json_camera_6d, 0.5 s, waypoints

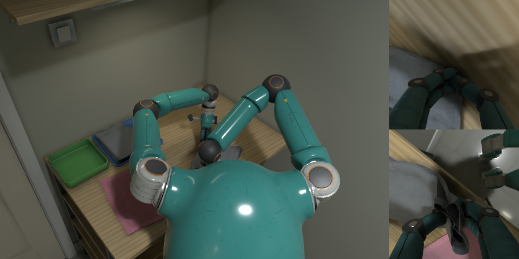R 47 208 1196, 0 60 80, -16 79 -59, 0, tips 0 -10 145, 12 4 147, -12 5 147. L 44 61 1421, -8 90 43, 12 -42 90, 0, tips 0 2 145, 12 -6 147, -12 -5 147. Base. Camera 1820, 4 -74 -67
{"right": {"position": [0.047, 0.208, 1.196], "rotation": [0.987, 0.130, -0.096, -0.162, 0.792, -0.588], "gripper": 0.000, "thumb": [0.000, -0.010, 0.145], "index": [0.012, 0.004, 0.147], "middle": [-0.012, 0.005, 0.147]}, "left": {"position": [0.044, 0.061, 1.421], "rotation": [-0.990, -0.121, 0.077, 0.122, -0.421, 0.899], "gripper": 0.000, "thumb": [0.000, 0.002, 0.145], "index": [0.012, -0.006, 0.147], "middle": [-0.012, -0.005, 0.147]}, "base": [0.000, 0.000, 0.000]}

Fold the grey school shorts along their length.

{"right": {"position": [0.050, 0.185, 1.211], "rotation": [0.986, 0.138, -0.091, -0.165, 0.790, -0.591], "gripper": 0.000, "thumb": [0.000, 0.016, 0.131], "index": [0.012, -0.016, 0.136], "middle": [-0.012, -0.016, 0.136]}, "left": {"position": [0.044, 0.063, 1.423], "rotation": [-0.990, -0.122, 0.076, 0.121, -0.419, 0.900], "gripper": 0.000, "thumb": [0.000, -0.015, 0.136], "index": [0.012, 0.008, 0.141], "middle": [-0.012, 0.009, 0.140]}, "base": [0.000, 0.000, 0.000]}
